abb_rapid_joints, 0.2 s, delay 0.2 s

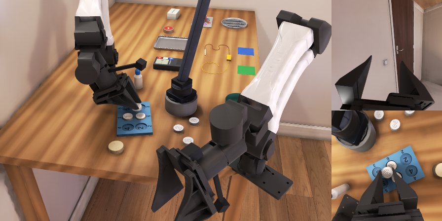R joints 47 -12 142 44 63 102, 126 -61 47, -27 37 -89, 81 59 0, 29. L joints -5 -41 170 -22 76 -23, 359 301 91, 95 -17 -27, 25 92 31, 75. Camera 618 561 612, -56 -57 -60, -71 70 0
T_ROB_R: MoveAbsJ [46.7,-12.2,142.2,44.4,63.0,101.9], vmax, fine, tool0;
T_ROB_R: g_MoveTo 29.0;
T_ROB_L: MoveAbsJ [-5.0,-40.8,169.6,-22.3,75.7,-22.8], vmax, fine, tool0;
T_ROB_L: g_MoveTo 75.0;

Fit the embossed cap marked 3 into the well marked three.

T_ROB_R: MoveAbsJ [49.3,-17.9,149.4,41.9,63.3,104.8], vmax, fine, tool0;
T_ROB_R: g_MoveTo 26.5;
